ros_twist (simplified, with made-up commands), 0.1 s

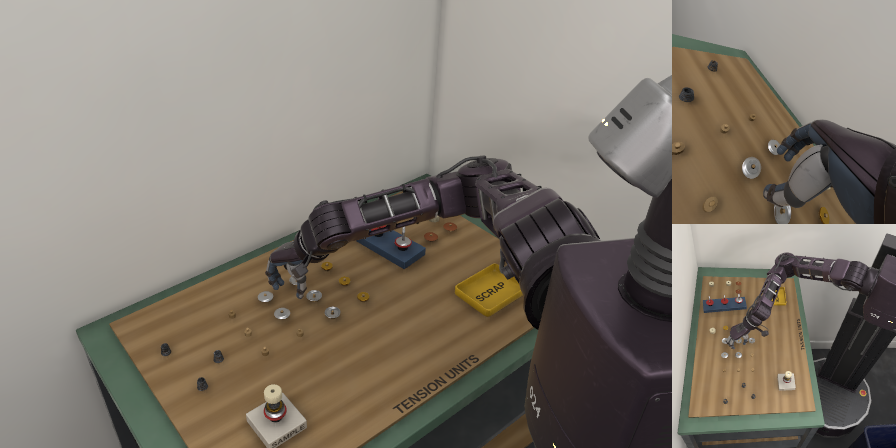R 377 -503 72, -1 -1 -100, 72 -69 0, 38, tips 12 14 105, 20 65 105, 5 65 105, -8 34 55, -18 32 50. Base. Camera 377 370 837, -9 -81 -58, -99 12 -2

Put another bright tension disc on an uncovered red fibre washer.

twist: {linear: {x: 0.031, y: 0.015, z: -0.063}, angular: {x: -0.01, y: 0.01, z: 0.23}}
gripper: {position: 0.038}
thumb: {thumb_x: 0.000, thumb_y: 0.000, thumb_z: 0.000}
index: {index_x: 0.000, index_y: 0.000, index_z: 0.000}
middle: {middle_x: 0.000, middle_y: 0.000, middle_z: 0.000}
ring: {ring_x: 0.000, ring_y: 0.000, ring_z: 0.000}
little: {little_x: 0.000, little_y: 0.000, little_z: 0.000}
cmd_vel: {linear: {x: 0.000, y: 0.000}, angular: {z: 0.00}}
